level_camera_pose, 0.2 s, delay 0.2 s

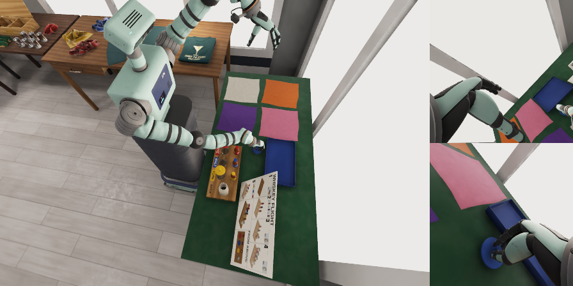R 201 1105 565, 0 100 0, 100 0 -3, 7, tips 13 28 105, 18 48 106, 3 48 105. L 149 469 678, 0 100 0, -97 0 23, 81, tips 13 10 103, 18 -89 104, 3 -90 105. Base. Camera 1129, -5 87 49, 100 6 0
R550776391500600500600500497007t500500500i500500500m500500500 L537617420500600500403500523081t500500500i500500500m500500500 B500500500

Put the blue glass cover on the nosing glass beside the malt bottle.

R550774391500600500600500497000t501510497i499494498m500498499
